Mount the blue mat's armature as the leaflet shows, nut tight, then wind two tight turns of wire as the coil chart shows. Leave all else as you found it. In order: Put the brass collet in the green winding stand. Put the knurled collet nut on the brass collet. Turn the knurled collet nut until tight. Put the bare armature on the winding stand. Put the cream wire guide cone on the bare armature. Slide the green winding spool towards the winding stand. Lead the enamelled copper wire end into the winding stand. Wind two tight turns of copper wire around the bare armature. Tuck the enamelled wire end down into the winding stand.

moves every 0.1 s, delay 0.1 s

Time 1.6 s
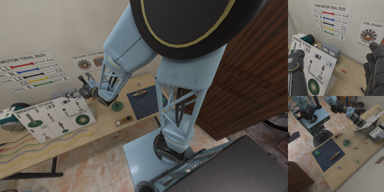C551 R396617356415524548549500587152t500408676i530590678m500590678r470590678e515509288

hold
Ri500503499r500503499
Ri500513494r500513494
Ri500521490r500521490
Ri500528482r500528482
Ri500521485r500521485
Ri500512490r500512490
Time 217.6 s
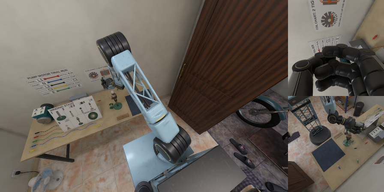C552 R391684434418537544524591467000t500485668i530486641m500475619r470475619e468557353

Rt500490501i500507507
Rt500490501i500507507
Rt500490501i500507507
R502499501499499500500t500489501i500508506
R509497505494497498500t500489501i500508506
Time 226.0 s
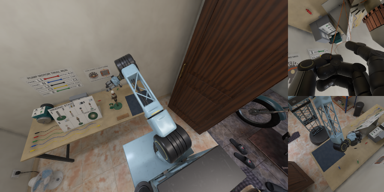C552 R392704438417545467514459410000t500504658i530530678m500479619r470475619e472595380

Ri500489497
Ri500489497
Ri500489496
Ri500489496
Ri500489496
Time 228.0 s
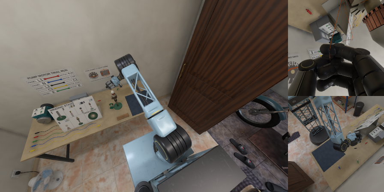C552 R392704438417545467514459410000t500505658i530477647m500479619r470475619e472595380

Ri500499496
Ri500499496
Rt500510493i500499496
Ri500499496m500495499
Rt500509493i500499496
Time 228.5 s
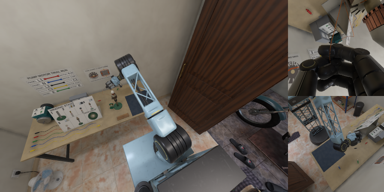C552 R392704438417545467514459410000t500506658i530475642m500480620r470475619e472595380

Rt500509493i500499496
Ri500499496
Rt500509493i500499496
R500500500500501500500t500510493i500500496
R501500506501508500500i500500496
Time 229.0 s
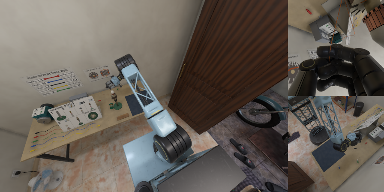C552 R392704438417544467514459410000t500506658i530475636m500480619r470475619e472594380

R502499514503516499500i500500496
R505495516504520500500i500500496
R507490512506520502500i500499496
R510487505509517504500t500509493i500500496
R512483498513515506500t500508494i500500496
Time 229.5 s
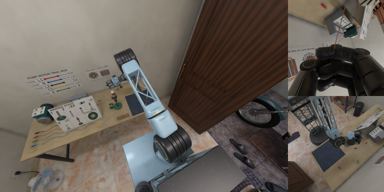C552 R394701445410543499486467407000t500506658i530475631m500480620r470475619e475581376

R510482492516513506500i500500496
R506483487517512506500t500509493i500500496e497476484
R503485484517513504500i500500496
R504488485517514502500t500509493i500500496
R505489485516516500500t500509493i500500496
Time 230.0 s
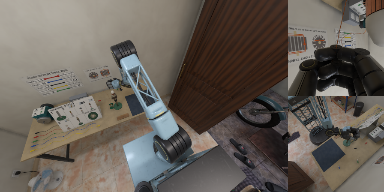C552 R398693439410529533464494407000t500507658i530475626m500480619r470475619e473569367

R505491486515517499500
R502493490510512499500
Rt500509493m500495499
hold
hold
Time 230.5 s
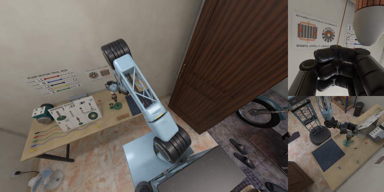C552 R400691435417524551449507414000t500507657i530476624m500481619r470475619e467566360

hold
Rt500509493
hold
R501498500
hold
